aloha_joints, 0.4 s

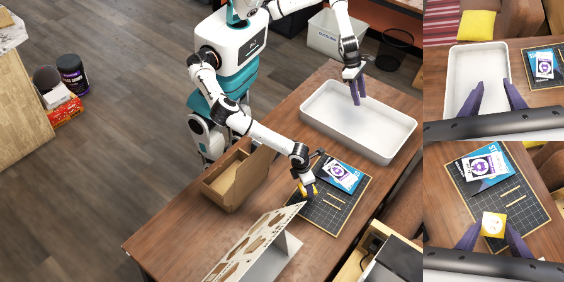R joints 100 37 -125 64 -56 54 -39, 624 -274 84, 19 25 -95, 80 -60 0, 60. L joints 123 28 -125 90 -83 58 58, 611 166 237, 44 0 -90, 0 -100 0, 51. Torso joints 394. Base. Camera 866 -1209 1408, -40 51 -76, 79 61 0
[2.147, 0.489, -2.187, 1.574, -1.451, 1.018, 1.019, 0.40, 1.753, 0.649, -2.189, 1.114, -0.984, 0.939, -0.678, 0.47, 0.394, 0.000, 0.000, 0.000]

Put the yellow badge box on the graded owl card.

[1.891, 0.290, -2.164, 1.163, -1.403, 0.958, 0.852, 0.40, 1.768, 0.432, -2.196, 1.133, -1.212, 0.869, 0.196, 0.43, 0.395, 0.000, 0.000, 0.000]
